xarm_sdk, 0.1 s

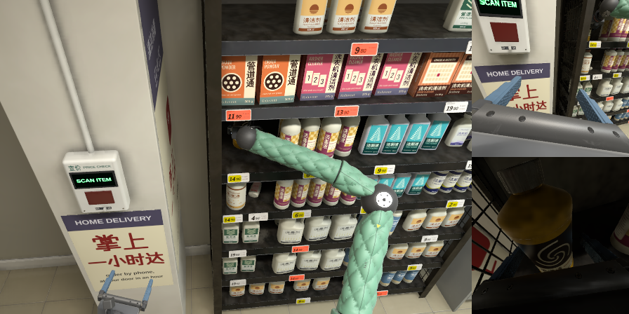R 796 -670 334, 59 -69 -41, -76 -65 0, 110. L 689 34 173, 55 -83 -7, -83 -52 -21, 110. Camera 97 291 1141, 47 -62 -63, -78 -63 3
right.set_servo_cartesian([795.7, -670.0, 333.8, -179.4, -65.8, -50.0])
right.set_gripper_position(850)
left.set_servo_cartesian([689.5, 34.4, 173.0, -108.8, -76.9, -128.4])
left.set_gripper_position(850)

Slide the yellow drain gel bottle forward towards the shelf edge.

right.set_servo_cartesian([804.4, -681.0, 333.4, -179.3, -65.9, -50.0])
left.set_servo_cartesian([689.5, 34.5, 172.9, -108.4, -76.9, -128.8])
